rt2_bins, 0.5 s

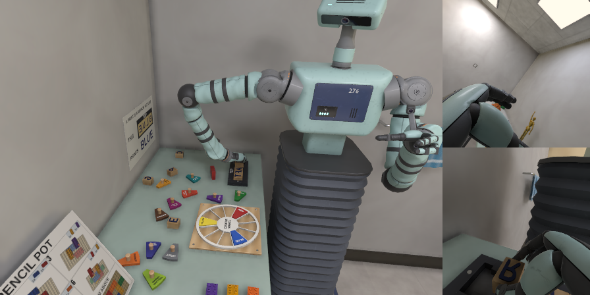R -185 -335 57, -65 9 -76, 0 99 11, 23, tips 13 15 104, 13 64 106, 5 38 53. L 456 8 480, 31 -95 4, -92 -31 -24, 81, tips 13 10 103, 18 -89 104, 3 -89 105. Base. Camera 1023 -324 710, -90 -8 -43, -10 99 3

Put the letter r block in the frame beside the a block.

0 129 126 119 127 127 128 230 128 128 128 128 128 128 128 128 128 128 128 128 128 128 128 0 128 128 128 128 128 128 128 128 128 128 128 128
